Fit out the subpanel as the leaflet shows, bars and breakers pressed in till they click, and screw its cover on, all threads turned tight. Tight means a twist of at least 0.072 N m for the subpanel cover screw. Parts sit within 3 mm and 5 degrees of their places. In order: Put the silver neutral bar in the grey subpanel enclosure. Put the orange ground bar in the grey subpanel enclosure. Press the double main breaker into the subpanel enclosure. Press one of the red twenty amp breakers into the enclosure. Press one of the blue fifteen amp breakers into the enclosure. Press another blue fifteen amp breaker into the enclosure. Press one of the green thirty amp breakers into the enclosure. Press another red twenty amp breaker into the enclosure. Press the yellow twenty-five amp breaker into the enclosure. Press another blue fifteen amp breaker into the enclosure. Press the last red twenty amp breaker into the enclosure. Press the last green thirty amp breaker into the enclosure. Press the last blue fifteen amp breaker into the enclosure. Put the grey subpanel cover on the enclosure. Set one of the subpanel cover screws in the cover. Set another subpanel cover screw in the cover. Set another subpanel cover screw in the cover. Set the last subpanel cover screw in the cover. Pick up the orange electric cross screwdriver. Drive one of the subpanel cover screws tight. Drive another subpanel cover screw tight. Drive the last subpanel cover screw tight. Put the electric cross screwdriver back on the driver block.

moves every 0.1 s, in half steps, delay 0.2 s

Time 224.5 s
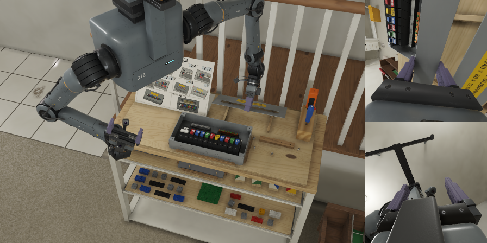C546 R442763492524408470593531482094e356795551 L571881631480578440524563574055e567750666

L488416482
L484440450
L479466422
L475484397
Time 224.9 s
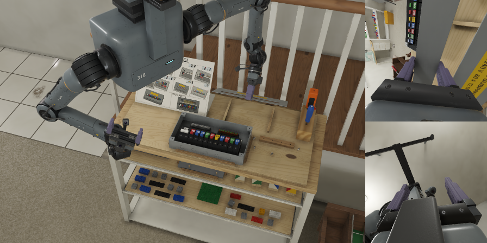C546 R442763492524408470593530482094e356795551 L570862630478572434523569569055e576734658

L474492384
L466496381
L452496391
L423496419
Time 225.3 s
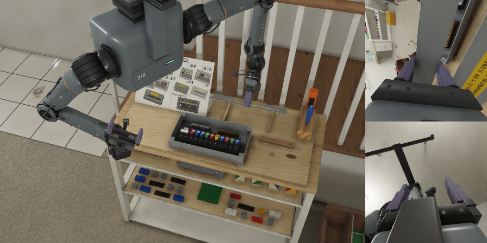C546 R442763492524408470593530482094e356795551 L564859606478572434523570568055e578732656

L398496448
L381496471
L377496484
L382496490
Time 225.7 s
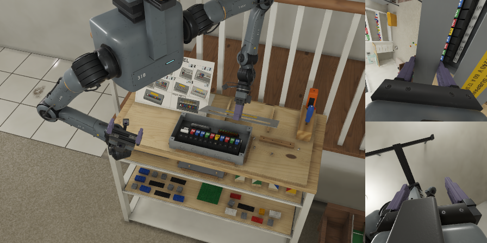C546 R442763492524408470593530482094e356795551 L548859590478572434523570568055e575737659

L395498492
L429506494
L462516498
L490510500
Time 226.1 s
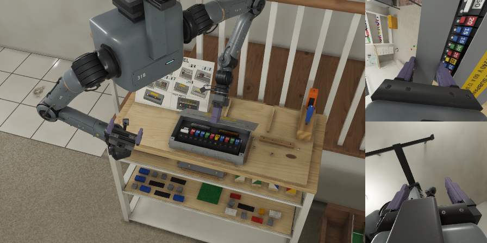C546 R442763492524408470593530482094e356795551 L523860586478572434523570568055e567748667

L499502504
L502498504
L500498503504500498500
L502496501
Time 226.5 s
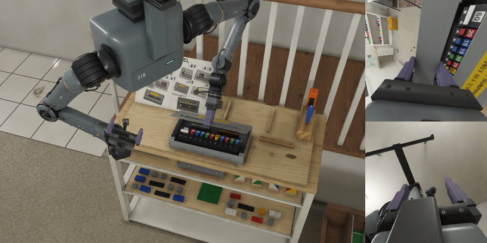C546 R442763492524408470593530482094e356795551 L518862586477571434523570568055e563753669

hold
L502496501504500498500
hold
hold
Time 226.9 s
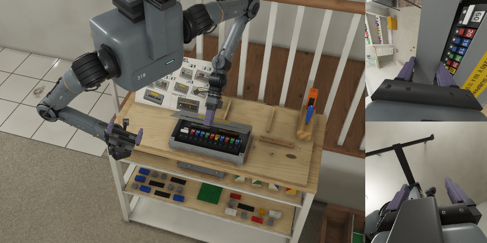C546 R442763492524408470593530482094e356795551 L518862586478572434523570568055e563753669

hold
L502510504
L504520505
L502522501506498499500
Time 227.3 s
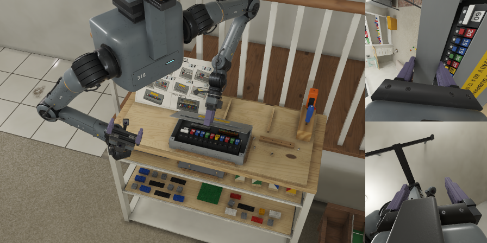C546 R442763492524408470593530482094e356795551 L518863586478572434523569568055e562754669

L501518498510498497500
L500518493512500496500
L499522492516500494500
L498532486526500491500
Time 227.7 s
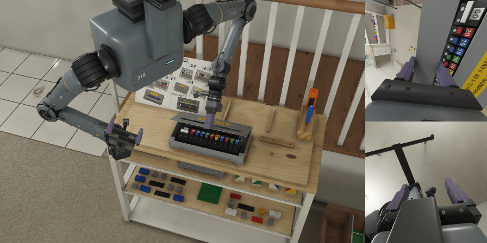C546 R442763492524408470593530482094e356795551 L517869585479575437524566571055e559759670

L495542482531500490500
L494546481534500490500
L493548485535500488500
L496548488532500489500
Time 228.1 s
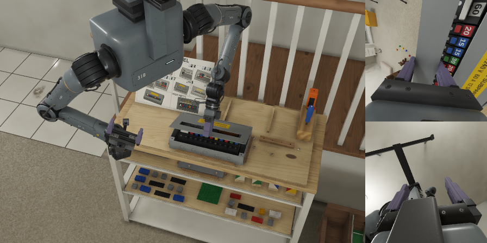C546 R442763492524408470593530482094e356795551 L517877582484586452527551582055e556767669

L499544492531500490500
L501532496523500492500
L500522497512500496510
L500510500506500499506
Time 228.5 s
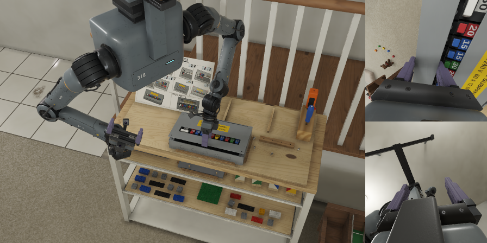C546 R442763492524408470593530482094e356795551 L516888579491596474530527591055e547784663

L502504501501500498500
hold
L500502503
hold
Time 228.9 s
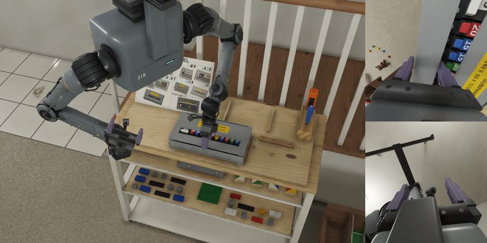C546 R442763492524408470593530482094e356795551 L516889579492597477530525592060e546786662

L500500500
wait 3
L501482506
L501466508500502500533
L503468507501512498500
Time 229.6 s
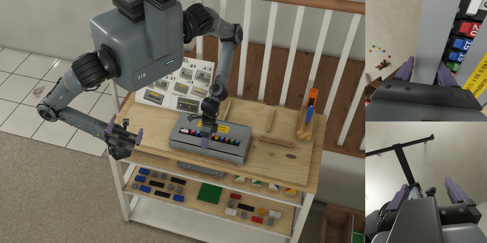C546 R442763492524408470593530482094e356795551 L516889579492597477530525592061e546786662

L498482496502526497500
L497494490505542493500
L493500485504552491500
L493502483504556491500
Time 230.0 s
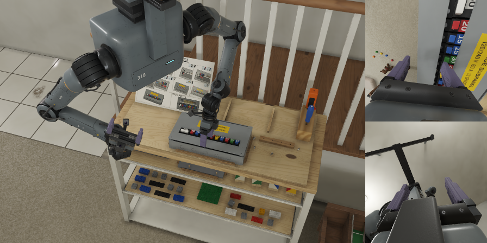C546 R442763492524408470593530482094e356795551 L516883579491597479544523587086e550783662

L493504483506558492500
L494504481506558492500
L494502484504556491500
L494502484504556491500
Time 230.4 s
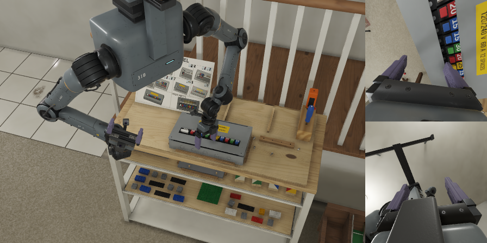C546 R442763492524408470593530482094e356795551 L514884575490599487581515556094e551790653

L494504484506556492500
L495504482506556492500
L494504484504556491500
L494502484504556491500
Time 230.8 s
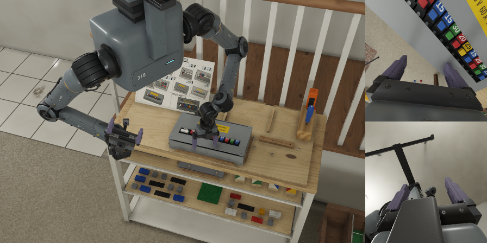C546 R442763492524408470593530482094e356795551 L513885572493600493597509522094e552794646

L495504482506554492500
L498514486506546492500e502516455
L497526493503534495500
L500534500502518497500
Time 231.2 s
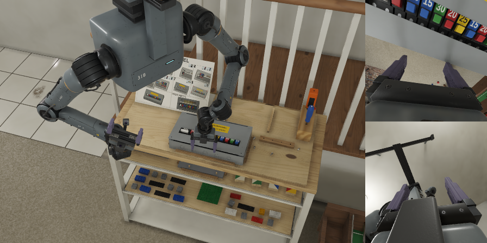C546 R442763492524408470593530482094e356795551 L512886568499600499597501476094e552800633

L503538507
L504526512
L507510515
L505502511
